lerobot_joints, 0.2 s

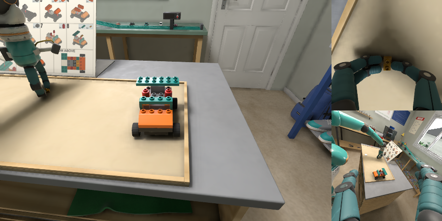R joints 11 56 53 139 124 -74 53, 290 -242 407, 45 86 -23, 84 -33 43, 126, tips 0 -75 146, 12 74 147, -12 74 147. L joints 85 57 -98 53 -71 66 -134, 577 406 9, -1 1 -100, -80 -60 0, 17, tips 0 17 129, 12 -18 130, -12 -17 130. Torso joints 472. Base. Head 5 35. Camera 195 8 239, 81 7 -58, 9 -100 0
{"right_j1.pos": 10.8, "right_j2.pos": 56.3, "right_j3.pos": 52.5, "right_j4.pos": 138.5, "right_j5.pos": 123.7, "right_j6.pos": -73.7, "right_j7.pos": 52.6, "right_grip.pos": 100, "right_thumb_x.pos": 0.0, "right_thumb_y.pos": -74.9, "right_thumb_z.pos": 145.6, "right_index_x.pos": 11.5, "right_index_y.pos": 73.6, "right_index_z.pos": 146.7, "right_middle_x.pos": -11.5, "right_middle_y.pos": 73.6, "right_middle_z.pos": 146.7, "left_j1.pos": 85.1, "left_j2.pos": 57.2, "left_j3.pos": -97.5, "left_j4.pos": 52.6, "left_j5.pos": -71.2, "left_j6.pos": 65.7, "left_j7.pos": -133.8, "left_grip.pos": 14, "left_thumb_x.pos": 0.0, "left_thumb_y.pos": 17.0, "left_thumb_z.pos": 129.5, "left_index_x.pos": 11.5, "left_index_y.pos": -17.5, "left_index_z.pos": 130.4, "left_middle_x.pos": -11.5, "left_middle_y.pos": -17.5, "left_middle_z.pos": 130.4, "t1.pos": 471.8, "forward.pos": 0.0, "left.pos": 0.0, "turn_left.pos": 0.0, "pan.pos": 5.1, "tilt.pos": 35.5}

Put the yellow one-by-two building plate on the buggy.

{"right_j1.pos": 10.8, "right_j2.pos": 56.3, "right_j3.pos": 52.5, "right_j4.pos": 138.5, "right_j5.pos": 123.7, "right_j6.pos": -73.7, "right_j7.pos": 52.6, "right_grip.pos": 100, "right_thumb_x.pos": 0.0, "right_thumb_y.pos": -74.9, "right_thumb_z.pos": 145.6, "right_index_x.pos": 11.5, "right_index_y.pos": 73.6, "right_index_z.pos": 146.8, "right_middle_x.pos": -11.5, "right_middle_y.pos": 73.6, "right_middle_z.pos": 146.8, "left_j1.pos": 85.1, "left_j2.pos": 57.2, "left_j3.pos": -97.5, "left_j4.pos": 52.6, "left_j5.pos": -71.3, "left_j6.pos": 65.7, "left_j7.pos": -133.8, "left_grip.pos": 9, "left_thumb_x.pos": 0.0, "left_thumb_y.pos": 14.7, "left_thumb_z.pos": 129.4, "left_index_x.pos": 11.5, "left_index_y.pos": -12.7, "left_index_z.pos": 130.4, "left_middle_x.pos": -11.5, "left_middle_y.pos": -12.6, "left_middle_z.pos": 130.3, "t1.pos": 471.8, "forward.pos": 0.1, "left.pos": 0.1, "turn_left.pos": 0.0, "pan.pos": 5.2, "tilt.pos": 35.4}
